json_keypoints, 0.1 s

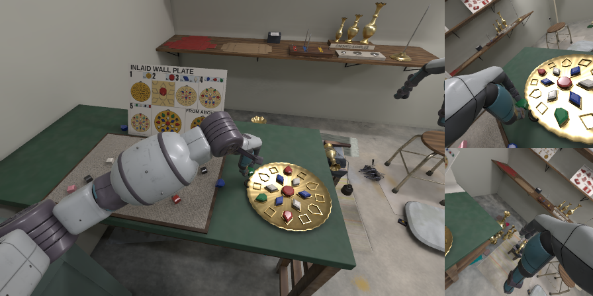R 643 -613 1140, 0 0 -100, 100 0 0, 119, tips 21 -13 152, 30 130 154, 6 130 155. L 661 -146 922, 2 -5 -100, -79 62 -5, 8, tips 21 -38 153, 23 -77 155, 9 -55 79. Base. Camera 206 -9 1434, 74 -8 -67, -11 -99 0
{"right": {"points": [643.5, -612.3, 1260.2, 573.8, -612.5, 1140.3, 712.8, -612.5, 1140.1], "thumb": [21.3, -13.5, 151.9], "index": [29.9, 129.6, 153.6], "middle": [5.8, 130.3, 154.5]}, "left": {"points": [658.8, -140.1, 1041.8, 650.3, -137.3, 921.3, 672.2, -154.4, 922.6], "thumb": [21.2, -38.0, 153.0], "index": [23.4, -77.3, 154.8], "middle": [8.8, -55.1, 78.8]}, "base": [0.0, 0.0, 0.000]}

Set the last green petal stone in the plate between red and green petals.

{"right": {"points": [643.2, -612.7, 1260.2, 573.7, -612.8, 1140.2, 712.7, -612.8, 1140.2], "thumb": [21.3, -13.4, 152.0]}, "left": {"points": [656.1, -175.6, 1034.1, 651.6, -176.1, 913.7, 668.8, -186.2, 914.8], "thumb": [22.1, -48.8, 150.3], "index": [24.6, -67.0, 151.5], "middle": [8.8, -55.2, 78.8]}}
